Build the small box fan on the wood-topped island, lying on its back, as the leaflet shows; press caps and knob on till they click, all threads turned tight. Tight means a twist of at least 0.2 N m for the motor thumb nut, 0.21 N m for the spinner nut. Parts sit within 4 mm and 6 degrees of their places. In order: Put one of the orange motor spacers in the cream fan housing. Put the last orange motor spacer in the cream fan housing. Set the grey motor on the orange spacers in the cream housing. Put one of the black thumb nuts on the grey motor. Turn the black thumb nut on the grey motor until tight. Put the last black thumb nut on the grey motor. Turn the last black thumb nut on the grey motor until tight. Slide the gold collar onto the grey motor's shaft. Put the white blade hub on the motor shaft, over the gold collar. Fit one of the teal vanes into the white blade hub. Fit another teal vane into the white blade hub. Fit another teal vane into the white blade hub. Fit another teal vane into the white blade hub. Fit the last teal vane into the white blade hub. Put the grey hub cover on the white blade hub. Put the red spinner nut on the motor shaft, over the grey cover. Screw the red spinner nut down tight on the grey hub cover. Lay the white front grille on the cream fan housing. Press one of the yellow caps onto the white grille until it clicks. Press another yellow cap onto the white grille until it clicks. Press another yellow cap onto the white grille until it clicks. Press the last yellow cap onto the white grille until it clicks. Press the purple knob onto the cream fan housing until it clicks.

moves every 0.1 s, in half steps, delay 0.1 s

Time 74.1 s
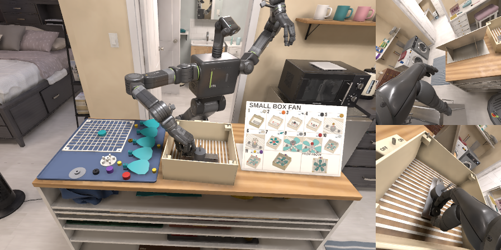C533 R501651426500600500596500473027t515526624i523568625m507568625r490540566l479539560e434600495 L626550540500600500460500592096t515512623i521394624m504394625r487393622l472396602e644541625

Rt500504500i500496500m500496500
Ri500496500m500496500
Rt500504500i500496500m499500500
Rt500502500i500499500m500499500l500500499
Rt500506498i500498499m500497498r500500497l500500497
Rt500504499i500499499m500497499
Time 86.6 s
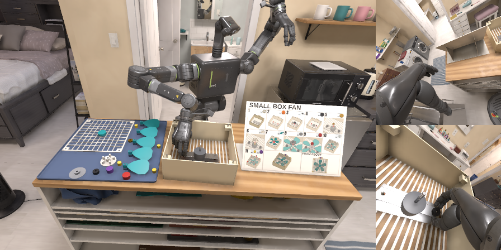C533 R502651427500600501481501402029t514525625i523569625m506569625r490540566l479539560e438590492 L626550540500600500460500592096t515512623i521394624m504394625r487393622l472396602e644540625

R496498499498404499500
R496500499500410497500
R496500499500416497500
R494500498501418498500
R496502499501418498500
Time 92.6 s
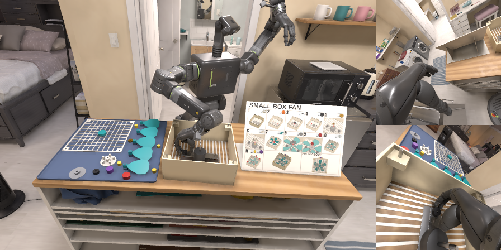C533 R502651426499600500406499534029t515525624i524569625m506569626r490541563l479539558e471585472 L626550540500600500460500592096t515512623i521394624m504394625r487393622l472396602e644540625

R496496502501382498500r500500502
R497498503500380500500
R497500503498378499500r500499501e427496537
R497502503500380500500r500499501e416518544
R496500502500382500500
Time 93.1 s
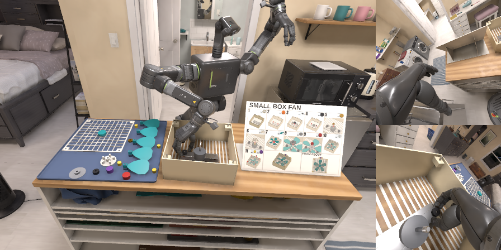C533 R502651426499600500413499450029t515525624i524569625m506569626r490541565l479539559e457582479 L626550540500600500460500592096t515512623i521394624m504394625r487393622l472396602e644541625

R496500502500382500500
R496498502500380497500
R496500502500386497500
R494500500500392497500e451524553
R496500499498402499500
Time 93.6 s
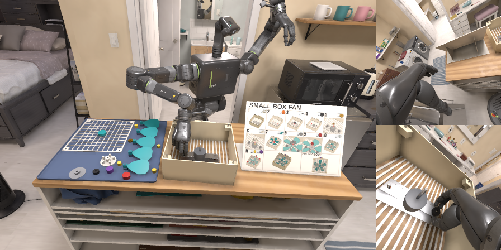C533 R502651427499600500495500400029t515525624i524569625m506569626r490540566l479539559e435591494 L626550540500600500460500592096t515512623i521394624m504394625r487393622l472396602e644541625

R496500499500408497500
R494500498501414498500
R494498498501416498500
R494500498500416497500
R496504499500414497500e522506472 Le508504499
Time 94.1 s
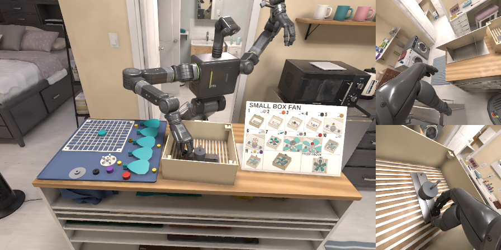C533 R502651427499600500565501424029t515525624i524569625m506569626r490540566l479539559e430595501 L626550540500600500460500592096t515512623i521394624m504394625r487393622l472396602e644541625

R497504500500424497500
R499504502500452497500
R498500499498480499500
hold
hold
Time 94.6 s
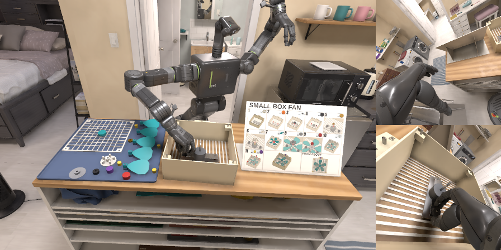C533 R502651426501600500593499464029t515525624i524569625m506569626r490540566l479539559e433596496 L626550540500600500460500592096t515512623i521394624m504394625r487393622l472396602e644541625

R496500502500500500500t500501500i500499500m500498500
Rt500505500i500495500m500494500
R497500503
Rt500504500i500495500m500494500
Rt500504500i500495500m500499500
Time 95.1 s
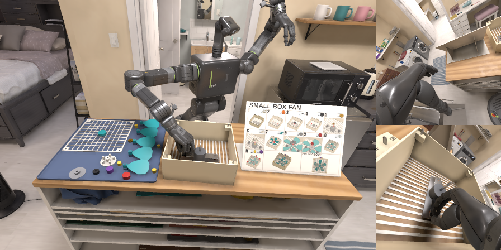C533 R502651426500600500593499464021t515528624i524565625m506564626r490540566l479539559e433596497 L626550540500600500460500592096t515512623i521394624m504394625r487393622l472396602e644541625

Rt500501500i500499500m500498499
Rt500505498i499498499m500496498r500500499l500500499
Rr500500497l500500497
Rt501504499
Rr500500497l501500497
Rr500501497l500501498
R496500502500522500500m500497499
